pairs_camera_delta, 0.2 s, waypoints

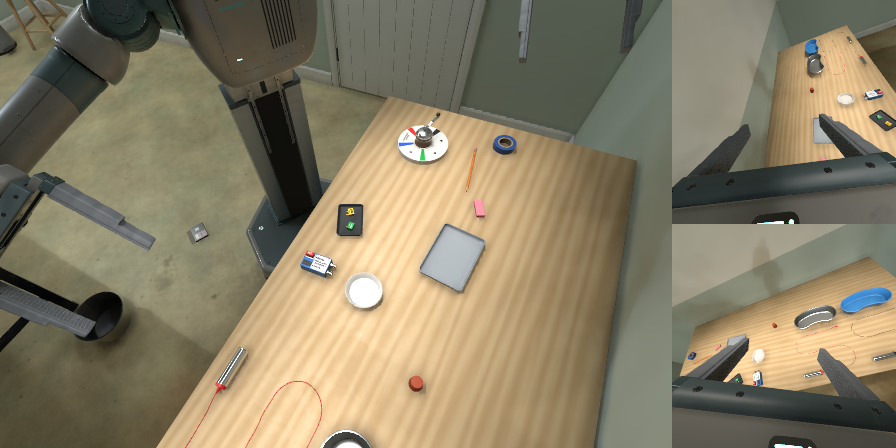R -285 76 453, 75 54 39, -60 80 5, 128. L 381 -283 573, -7 99 9, -88 -10 47, 128. Camera 819, -9 -53 -84

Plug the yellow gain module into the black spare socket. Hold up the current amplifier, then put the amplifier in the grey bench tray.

R: position x=+11 y=-6 z=+17 rotation rx=-1.0 ry=-1.6 rz=-1.3 grip=-9 | L: position x=-15 y=+14 z=+8 rotation rx=+0.9 ry=+2.0 rz=+2.3 grip=-6
